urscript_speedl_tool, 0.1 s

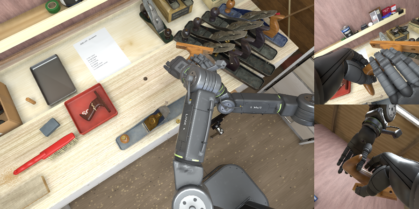R 107 637 355, -71 -4 70, -5 -99 -11, 52, tips 13 7 104, 18 71 105, 4 72 105, -10 73 103, -23 74 92. L 82 637 334, 16 96 23, 67 6 -74, 27, tips 15 -21 107, 18 -61 107, 3 -60 107, -10 -90 102, -25 -91 84. Base. Camera 968, -1 95 31, 100 1 0

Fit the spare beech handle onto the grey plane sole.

speedl(in_tool([0.000, 0.000, 0.000, 0.00, 0.00, 0.00]), a=5) # right
rq_move(175) # right
set_thumb([0.000, 0.117, 0.000]) # right
set_index([0.000, -0.070, 0.000]) # right
set_middle([0.000, -0.074, 0.000]) # right
set_ring([0.000, 0.012, 0.000]) # right
set_little([0.000, 0.030, -0.010]) # right
speedl(in_tool([0.000, 0.000, 0.000, 0.00, 0.00, 0.00]), a=5) # left
rq_move(218) # left
set_thumb([0.000, 0.000, 0.000]) # left
set_index([0.000, 0.000, 0.000]) # left
set_middle([0.000, 0.000, 0.000]) # left
set_ring([0.000, 0.000, 0.000]) # left
set_little([0.000, 0.000, 0.000]) # left
set_base([0.000, 0.000, 0.00])
